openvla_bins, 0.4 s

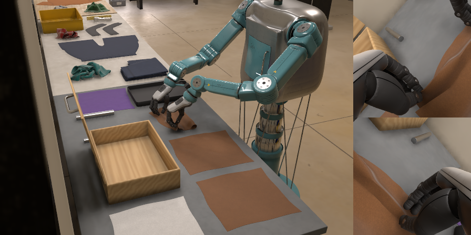R -78 -27 1848, -2 88 48, -86 23 -46, 11, tips 16 35 123, 21 61 125, 4 63 125. L -4 30 1703, 0 88 48, 98 -10 19, 0, tips 16 -45 122, 23 -54 124, 5 -51 123. Base. Camera 1736, 0 -87 -48

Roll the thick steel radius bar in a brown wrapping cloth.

129 128 128 128 128 128 0 129 138 124 128 121 125 128 123 126 128 128 128 128 128 128 0 128 128 128 128 128 128 128 128 128 128 128 128
